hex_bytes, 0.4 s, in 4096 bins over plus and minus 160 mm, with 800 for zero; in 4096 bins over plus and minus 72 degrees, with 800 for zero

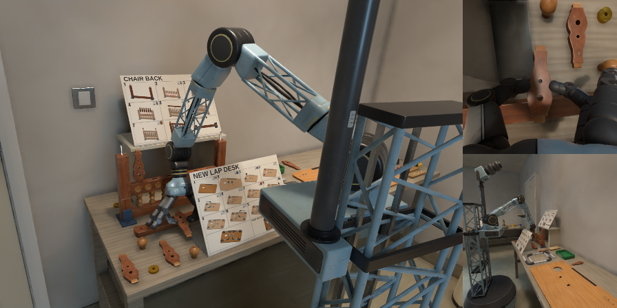R -148 687 1032, 12 91 -39, -89 -8 -45, 32, tips 0 -29 158, 30 119 162, 0 27 161, -30 123 159. Base. Camera 1469, 2 35 93, 100 -6 0

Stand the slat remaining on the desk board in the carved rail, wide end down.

8057FD7CF800800800E28800800800800800800800800800800800800800800800
